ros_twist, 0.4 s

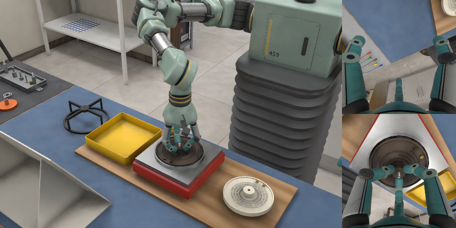R 537 -130 99, 0 0 -100, 24 -97 0, 23, tips 0 -19 145, 17 10 145, -17 10 145. L 528 369 239, 0 0 -100, 0 -100 0, 142, tips 0 82 147, 71 -41 147, -71 -41 147. Base. Camera 1244 338 779, -68 -48 -56, -57 82 0

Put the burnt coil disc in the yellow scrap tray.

right_twist: {linear: {x: 0.000, y: -0.002, z: 0.051}, angular: {x: 0.00, y: 0.00, z: 0.00}}
right_gripper: {position: 0.007}
right_thumb: {thumb_x: 0.000, thumb_y: 0.000, thumb_z: 0.000}
right_index: {index_x: 0.000, index_y: 0.000, index_z: 0.000}
right_middle: {middle_x: 0.000, middle_y: 0.000, middle_z: 0.000}
left_twist: {linear: {x: 0.000, y: 0.000, z: 0.000}, angular: {x: 0.00, y: 0.00, z: 0.00}}
left_gripper: {position: 0.142}
left_thumb: {thumb_x: 0.000, thumb_y: 0.000, thumb_z: 0.000}
left_index: {index_x: 0.000, index_y: 0.000, index_z: 0.000}
left_middle: {middle_x: 0.000, middle_y: 0.000, middle_z: 0.000}
cmd_vel: {linear: {x: 0.000, y: 0.000}, angular: {z: 0.000}}
